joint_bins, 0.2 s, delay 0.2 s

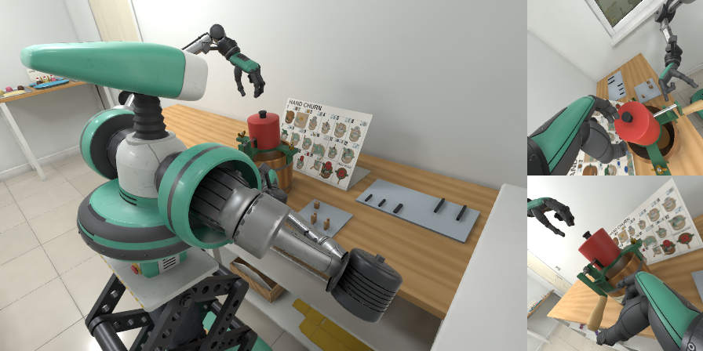R joints 42 63 -71 139 -22 -18 155, 361 36 167, -6 98 -21, 100 6 1, 62, tips 15 -6 124, 15 99 126, 6 44 74, -10 40 66, -21 39 59. L joints 122 51 -85 83 125 -83 -39, 528 173 383, 4 -2 -100, -22 98 -2, 43, tips 15 -18 124, 23 -75 125, 6 -76 126, -10 -40 66, -22 -39 59. Torso joints 206. Base. Camera -188 -598 669, 59 62 -52, 68 -73 -9

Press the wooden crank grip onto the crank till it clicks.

122 112 129 122 131 122 113 165 128 128 128 128 128 128 128 128 128 128 128 128 128 128 128 128 128 128 128 128 128 128 114 128 128 128 128 128 128 128 128 128 128 128 128 128 128 128 128 128 128 128
